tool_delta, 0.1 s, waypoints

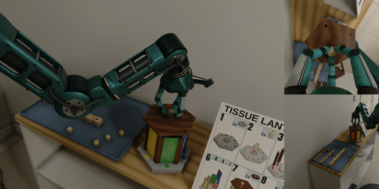R 130 465 587, 0 100 0, -61 0 -79, 17, tips 0 -15 151, 14 8 151, -16 9 152. Base. Camera 668, 4 57 82, 100 -8 0

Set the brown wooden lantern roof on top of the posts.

R500500499499499504514t500531479i461480466m540477463 B500500500
